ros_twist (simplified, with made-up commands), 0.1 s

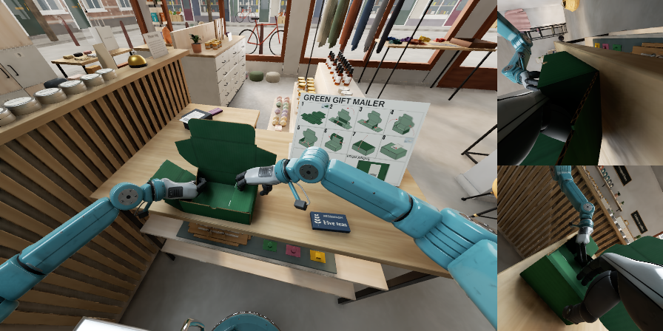R 489 44 888, 22 20 -96, 5 98 21, 53, tips 15 13 125, 21 83 125, 4 80 125. L 520 247 854, 86 -5 -51, 6 100 0, 0, tips 16 -41 124, 22 -54 125, 4 -52 125. Base. Head 8 45. Camera 163 11 1327, 70 10 -71, 14 -99 0

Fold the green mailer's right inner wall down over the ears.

right_twist: {linear: {x: 0.010, y: -0.029, z: -0.066}, angular: {x: 0.00, y: -0.24, z: -0.03}}
right_gripper: {position: 0.053}
right_thumb: {thumb_x: 0.000, thumb_y: 0.000, thumb_z: 0.000}
right_index: {index_x: 0.000, index_y: 0.000, index_z: 0.000}
right_middle: {middle_x: 0.000, middle_y: 0.000, middle_z: 0.000}
left_twist: {linear: {x: 0.000, y: 0.000, z: 0.000}, angular: {x: 0.00, y: 0.00, z: 0.00}}
left_gripper: {position: 0.000}
left_thumb: {thumb_x: 0.000, thumb_y: 0.000, thumb_z: 0.000}
left_index: {index_x: 0.000, index_y: 0.000, index_z: 0.000}
left_middle: {middle_x: 0.000, middle_y: 0.000, middle_z: 0.000}
cmd_vel: {linear: {x: 0.000, y: 0.000}, angular: {z: 0.00}}
head: {pan: 0.00, tilt: 0.00}
